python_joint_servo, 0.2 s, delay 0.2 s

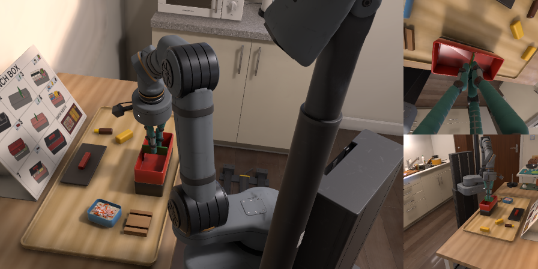R joints -55 78 9 114 -23 55 52, 456 -36 937, 12 -17 -98, 99 11 11, 9. Torso joints 666. Base. Camera -215 601 1672, 50 -63 -59, -75 -66 7
arm.servo_j([-0.959, 1.360, 0.151, 1.990, -0.403, 0.962, 0.903])
arm.gripper.move(0.009)
torso.move(0.666)
base.move(0.000, 0.000, 0.000)

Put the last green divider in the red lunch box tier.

arm.servo_j([-0.826, 1.289, 0.223, 1.876, -0.353, 1.168, 0.705])
arm.gripper.move(0.000)
